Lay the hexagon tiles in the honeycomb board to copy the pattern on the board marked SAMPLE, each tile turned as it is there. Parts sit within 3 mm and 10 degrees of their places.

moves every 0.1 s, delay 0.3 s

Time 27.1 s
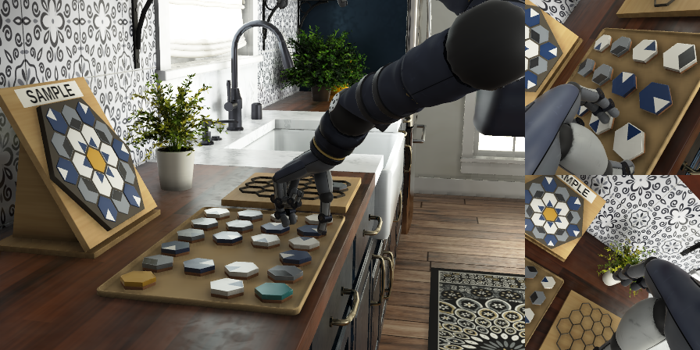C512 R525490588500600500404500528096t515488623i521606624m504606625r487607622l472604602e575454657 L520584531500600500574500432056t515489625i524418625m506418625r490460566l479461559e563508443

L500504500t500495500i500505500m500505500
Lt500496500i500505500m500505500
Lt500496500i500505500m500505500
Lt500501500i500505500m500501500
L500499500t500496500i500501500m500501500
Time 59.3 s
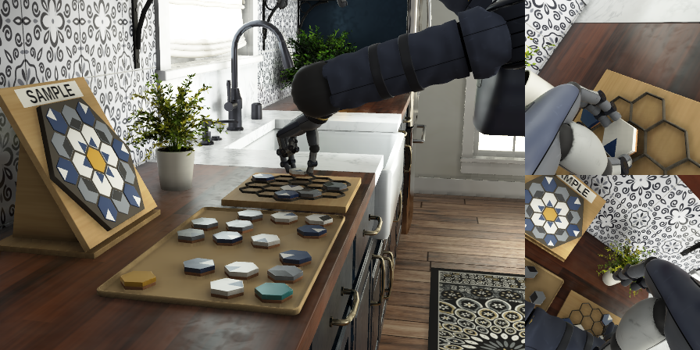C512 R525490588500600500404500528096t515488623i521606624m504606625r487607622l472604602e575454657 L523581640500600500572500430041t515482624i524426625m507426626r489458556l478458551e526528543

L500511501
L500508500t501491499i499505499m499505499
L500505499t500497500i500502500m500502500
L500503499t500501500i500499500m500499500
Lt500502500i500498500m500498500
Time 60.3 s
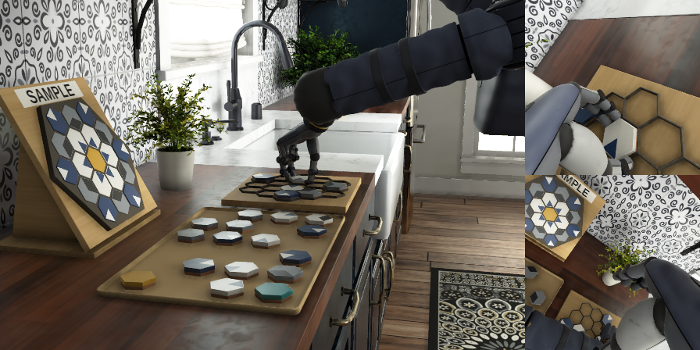C512 R525490588500600500404500528096t515488623i521606624m504606625r487607622l472604602e575454657 L523586640500600500572500430048t515485624i524422626m507422626r489458556l478458551e527530543

L499484494r500500504l500501505e494488495
L497482486r500500503e491486487
L494485472500501500500r500500502l501500502e489491473
L492489460r500500502l501500502
L491495452499502499500r500500502
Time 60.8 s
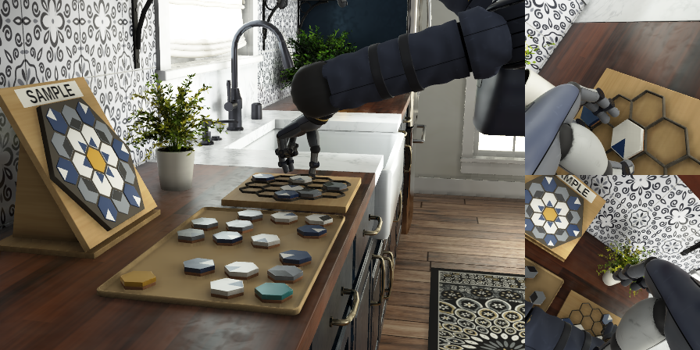C512 R525490588500600500404500528096t515488623i521606624m504606625r487607622l472604602e575454657 L523580639500600500572500430056t515488624i524418626m507418626r490459563l478461557e526528542

L490498449
L490500448500502500500r500501501e496495445
L490500448500502500500
L490500448500502500500
L490500447499502499500
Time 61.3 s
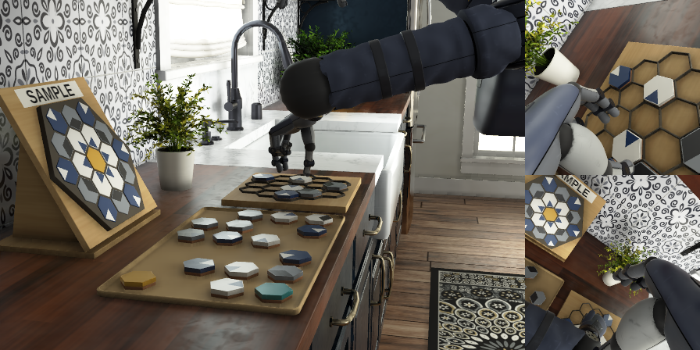C512 R525490588500600500404500528096t515488623i521606624m504606625r487607622l472604602e575454657 L518576613500600500570500428056t515488624i524418626m507418626r490459566l479461560e520524515

L490500447499502499500e512492446
L490500448500502500500e516490447
L490500448500502500500e520489448
L490500448e523487450
L490500448500502500500
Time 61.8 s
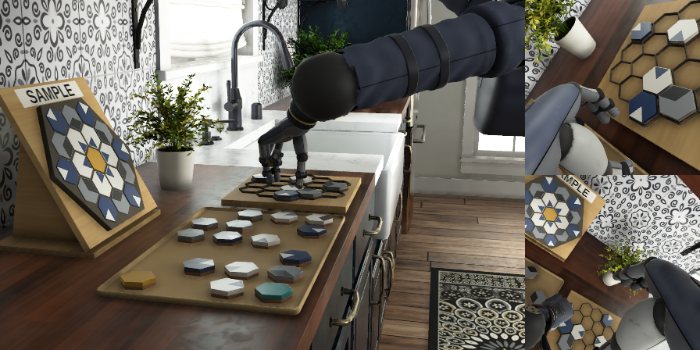C512 R525490588500600500404500528096t515488623i521606624m504606625r487607622l472604602e575454657 L513576584500600500567500426056t515488624i524418626m507418626r490460566l479461560e526521485

L490501448
L490502448499502499500
L490504448499502499500
L490506451500502500500
L491507456
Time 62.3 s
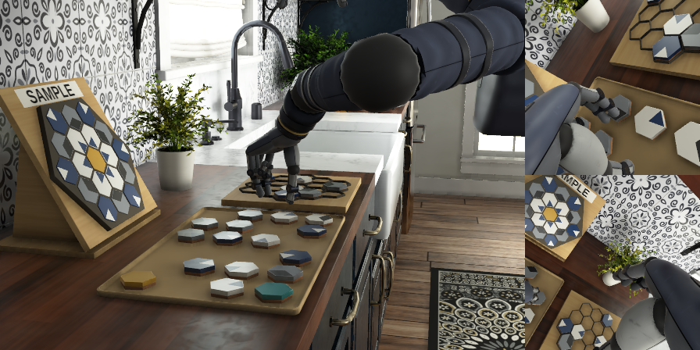C512 R525490588500600500404500528096t515488623i521606624m504606625r487607622l472604602e575454657 L508577556500600500564500424056t515488624i524418626m507418626r490460566l479461560e541514460

L493506468
L496505480
L498503492
L499501498
L500500501500501500500
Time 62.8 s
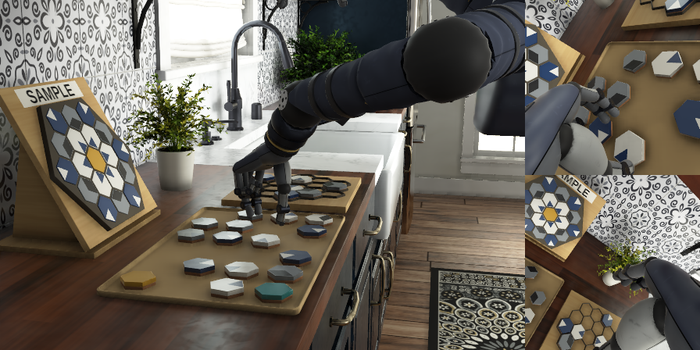C512 R525490588500600500404500528096t515488623i521606624m504606625r487607622l472604602e575454657 L504580536500600500563500422056t515488624i524418626m507418626r490460566l479461560e554511448

hold
hold
L500509500
L500519500
L500521500
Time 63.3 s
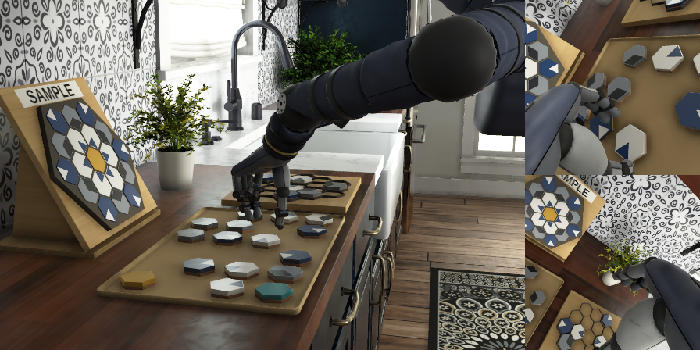C512 R525490588500600500404500528096t515488623i521606624m504606625r487607622l472604602e575454657 L503580535500600500562500422056t515488624i524418626m507418626r490460566l479461560e555511448

L500516500t500496500i500504500m500505500e496502503
L500509500t500495500i500505500
L500504500t500495500i500505500m500506500
Lt500496500i500505500m500506500
Lt500496500i500506500m500506500
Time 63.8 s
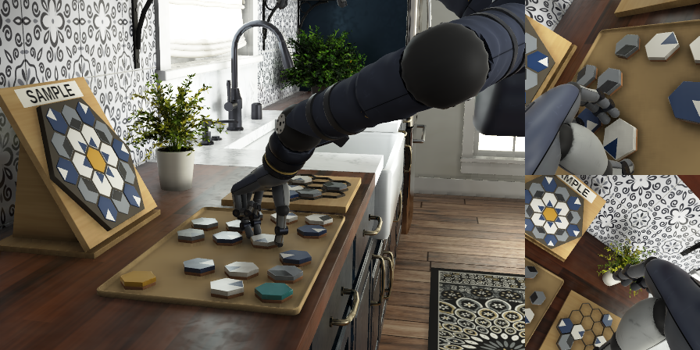C512 R525490588500600500404500528096t515488623i521606624m504606625r487607622l472604602e575454657 L503588535500600500562500422051t515487624i524420626m507421626r490460566l479461560e553513449

Lt500501500i500506500m500501500
L500499500t500496500i499501500m500502499
L500493500t501490498i499502499m500504498r500500498l500499498
L501486501t501486498i499503499m499505498r500500497l501500497
L503481506500501500500i500505499r500500497l501500497
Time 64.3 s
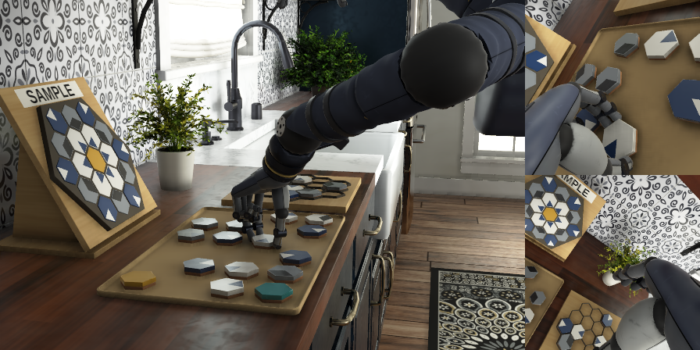C512 R525490588500600500404500528096t515488623i521606624m504606625r487607622l472604602e575454657 L503589535500600500562500422044t515485625i524426626m507426626r490460566l479461560e553513449

L505480514500504500500i500507499m500507498r500500497l501500497
L508483529499508500500r500500497
L512489542499511500500m500507499r500500497l500500498
L515495550500513500500i499506499r500499497l500500498
L516498553500514500500e468507532
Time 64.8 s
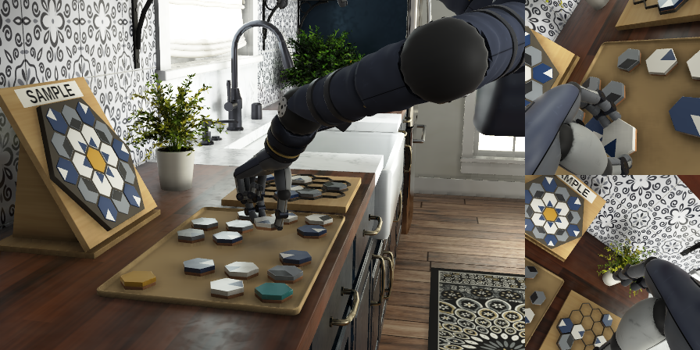C512 R525490588500600500404500528096t515488623i521606624m504606625r487607622l472604602e575454657 L505581539500600500559500420042t515482624i524426625m506426625r490460562l479461556e553511449

L517500553500515500500r500499497l500499498e467505538
L517499554501515500500e469505540
L518500554501515500500
L517500554500515500500r500499499l500499499
L517500553500515500500
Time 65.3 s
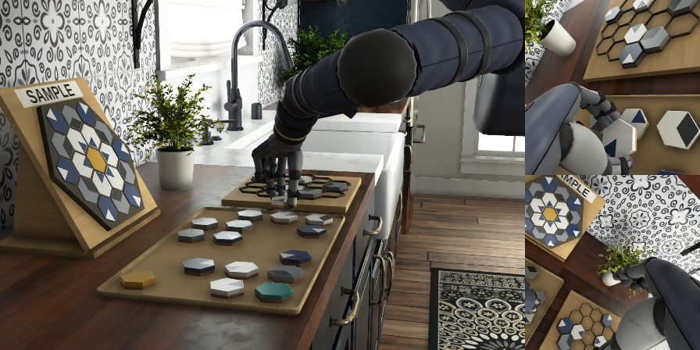C512 R525490588500600500404500528096t515488623i521606624m504606625r487607622l472604602e575454657 L513579566500600500537500407042t515482624i524426625m506426626r490459558l478460553e537514464

L517499554500515500500
L517499554501514500500e484503551
L517499553501514500500e488502553
L517501553500515500500e491501555
L517502553500515500500
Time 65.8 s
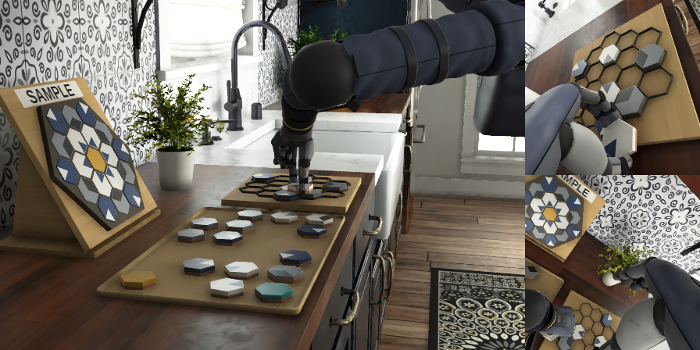C512 R525490588500600500404500528096t515488623i521606624m504606625r487607622l472604602e575454657 L523579599500600500507500400042t515482624i524426625m506426626r490458556l478459551e522518496

L516503550501513500500
L514503545501512500500
L511503533501509500500
L507502520501506500500
L502502508
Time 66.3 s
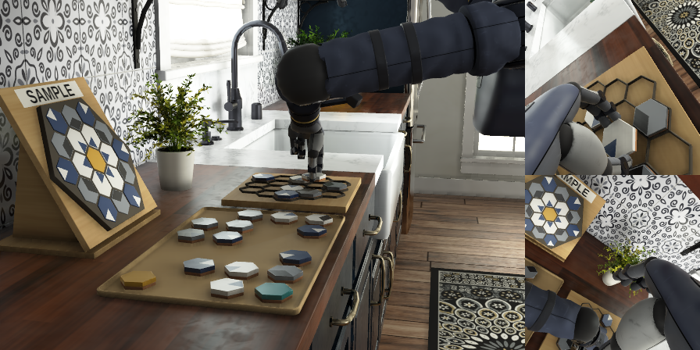C512 R525490588500600500404500528096t515488623i521606624m504606625r487607622l472604602e575454657 L531580626501600499481499402042t515482624i524426625m506426626r490458556l478459551e520521524

L500500502
hold
hold
L500505501
L500510501500500501500
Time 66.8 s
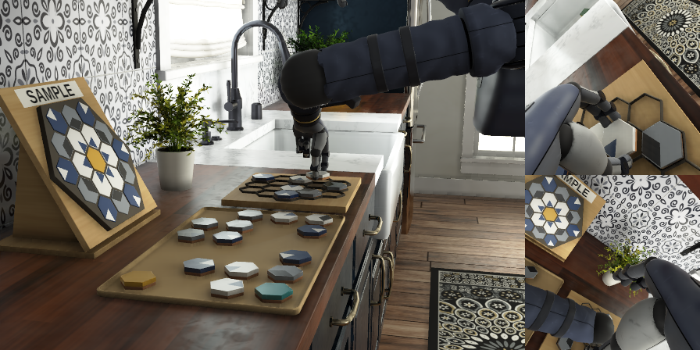C512 R525490588500600500404500528096t515488623i521606624m504606625r487607622l472604602e575454657 L533581632501600500476500403042t515482624i524426625m506426626r490458556l478459551e521522530

L500511501
L500508500t500491499i500504500m500505499r500499499
L500505500t500497500i500501500m500502500r500499500
L500502500t500501500i500499500m500499500r500501500
Lt500502500i500498500m500498500r500501500
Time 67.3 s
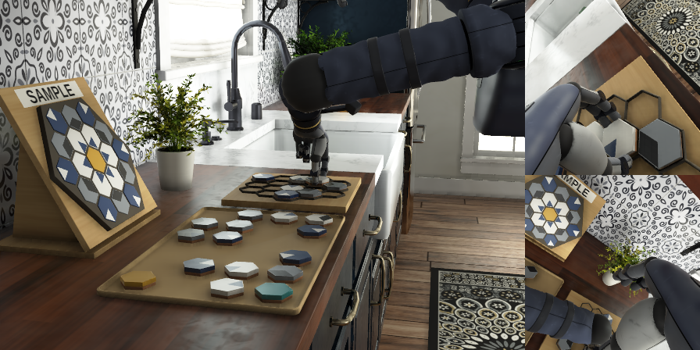C512 R525490588500600500404500528096t515488623i521606624m504606625r487607622l472604602e575454657 L533585632500600500476500403042t515482624i524426625m506426626r490458556l478459551e522524531

Lt500503500i500497500m500496500
Lt500504500i500496500m500496500
L500498500t500504500i500495500m500494500r500501502l500500503
L500493500t500502500r500501506l500501503e498492500
L500487499r500501505l501502506
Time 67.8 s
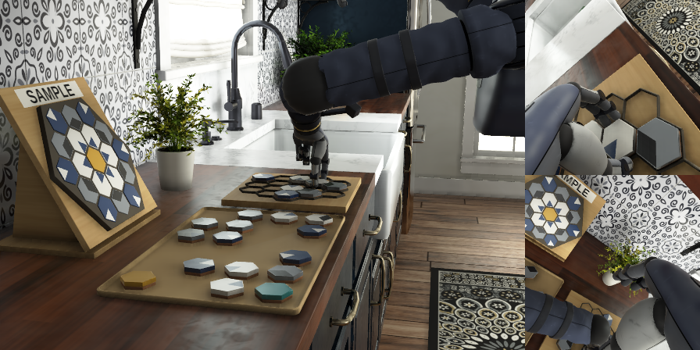C512 R525490588500600500404500528096t515488623i521606624m504606625r487607622l472604602e575454657 L533585632500600500476500403048t515486625i524423626m507423626r490458556l478459551e522525531

L500484493
L499483485r500500502l500500503
L496485472500499500500r500500502l500500502
L496490460500498499500r500500502
L495495452r500500502
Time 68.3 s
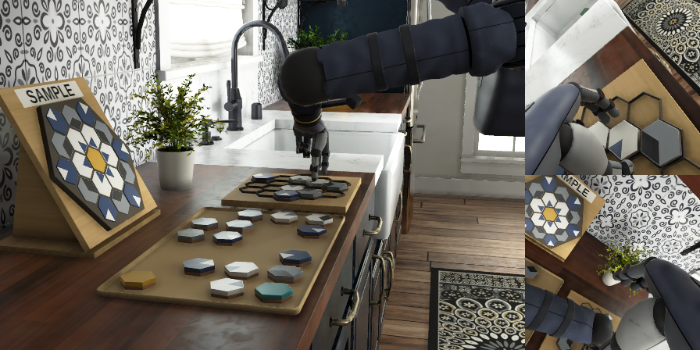C512 R525490588500600500404500528096t515488623i521606624m504606625r487607622l472604602e575454657 L533580630500600500476500403055t515489625i524419626m507418626r490460562l479461557e521521530

L495498448500498500500r500500502e501493450
L494500447
L494500448499499500500
L495501448499499499500
L495500448499498499500l500500501
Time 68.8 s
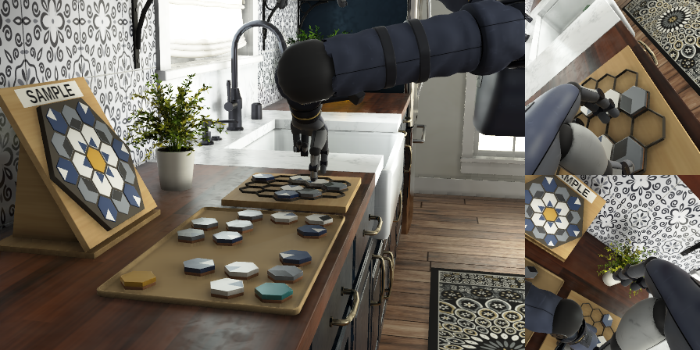C512 R525490588500600500404500528096t515488623i521606624m504606625r487607622l472604602e575454657 L530576607499600501479501402055t515489625i524419626m507418626r490460565l478461559e519518508

L494500448
L494500447500498500500e523492453
L495502447500498500500
L495504448
L495506451499499499500
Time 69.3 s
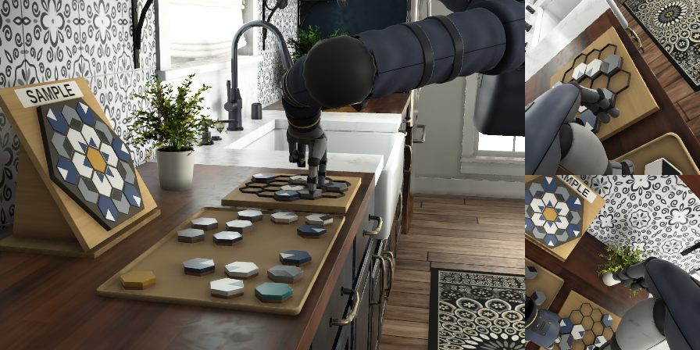C512 R525490588500600500404500528096t515488623i521606624m504606625r487607622l472604602e575454657 L527576578500600500482500402055t515489625i524419626m507418626r490460566l478461560e527516480

L495507456499498500500
L497507468
L498505481
L499503492
L499501498
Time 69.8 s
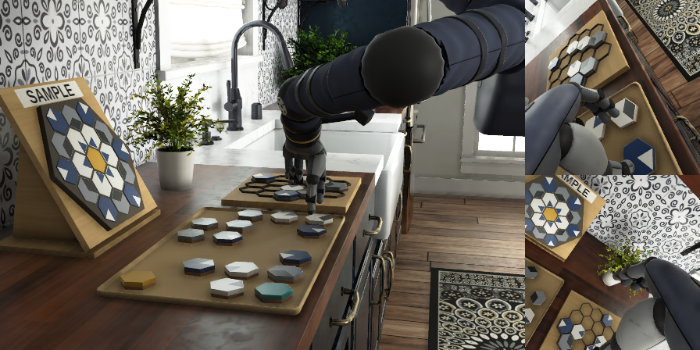C512 R525490588500600500404500528096t515488623i521606624m504606625r487607622l472604602e575454657 L525579552499600500485500401056t515489625i524419626m507418626r490460566l478461560e543514458

hold
hold
L499510500500499500500
L498519500
L499521500
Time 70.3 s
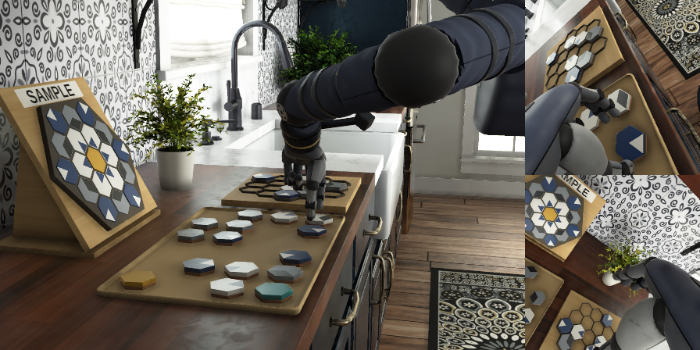C512 R525490588500600500404500528096t515488623i521606624m504606625r487607622l472604602e575454657 L524580549500600500485500401056t515489625i524419626m507418626r490460566l478461560e546513454

L500516500t500496500i500504500m500505500e497502503
L500510500t500495500i500505500m500506500
L500504500500500500500t500495500i500505500m500506500
Lt500496500i500506500m500506500
Lt500496500i500506500m500506500
